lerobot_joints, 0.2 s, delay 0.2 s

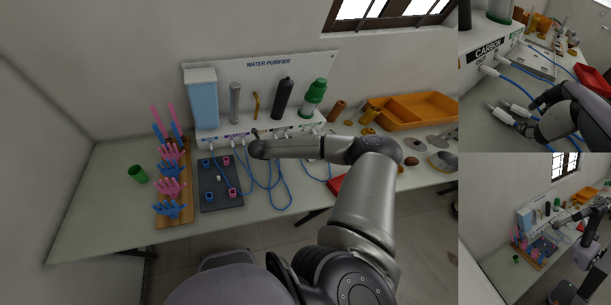R joints 101 52 53 108 51 90 -6, 502 -288 53, 45 -8 -89, -18 -98 0, 13, tips 13 21 104, 13 57 105, 6 36 63, -8 34 56. Torso joints 809. Base. Head -11 53. Camera 124 -16 624, 59 -11 -80, -19 -98 0
{"j1.pos": 100.5, "j2.pos": 52.2, "j3.pos": 52.7, "j4.pos": 108.3, "j5.pos": 51.2, "j6.pos": 89.6, "j7.pos": -6.1, "grip.pos": 17, "thumb_x.pos": 12.8, "thumb_y.pos": 20.8, "thumb_z.pos": 104.0, "index_x.pos": 13.1, "index_y.pos": 57.3, "index_z.pos": 105.0, "middle_x.pos": 5.6, "middle_y.pos": 36.3, "middle_z.pos": 62.5, "ring_x.pos": -8.2, "ring_y.pos": 33.8, "ring_z.pos": 55.7, "t1.pos": 809.2, "forward.pos": 0.0, "left.pos": 0.0, "turn_left.pos": 0.0, "pan.pos": -11.1, "tilt.pos": 53.0}

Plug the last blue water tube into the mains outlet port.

{"j1.pos": 96.4, "j2.pos": 47.3, "j3.pos": 52.9, "j4.pos": 100.4, "j5.pos": 51.8, "j6.pos": 86.2, "j7.pos": -5.4, "grip.pos": 17, "thumb_x.pos": 12.9, "thumb_y.pos": 20.5, "thumb_z.pos": 104.0, "index_x.pos": 13.2, "index_y.pos": 57.5, "index_z.pos": 104.8, "middle_x.pos": 5.6, "middle_y.pos": 36.3, "middle_z.pos": 62.6, "ring_x.pos": -8.2, "ring_y.pos": 33.8, "ring_z.pos": 55.8, "t1.pos": 809.2, "forward.pos": -0.1, "left.pos": 0.0, "turn_left.pos": 0.0, "pan.pos": -11.1, "tilt.pos": 53.0}
